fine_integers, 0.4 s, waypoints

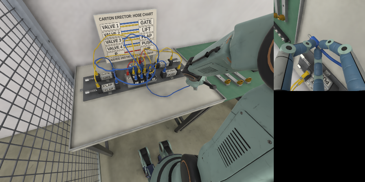R 337 -284 88, 19 -61 -77, 14 79 -59, 9, tips 0 -17 147, 9 2 145, -10 2 145. Base. Head -17 53. Camera 52 188 553, 58 -18 -80, -29 -96 0
33749,-28428,8752,1049,27595,-9404,874,0,-1697,14671,946,189,14519,-1026,221,14533,0,0,0,-2973,9231

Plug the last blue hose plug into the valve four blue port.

36481,-24909,13909,4679,26124,-5190,0,0,-1698,14671,-250,48,13967,170,72,13990,17,8,2,-2971,9224
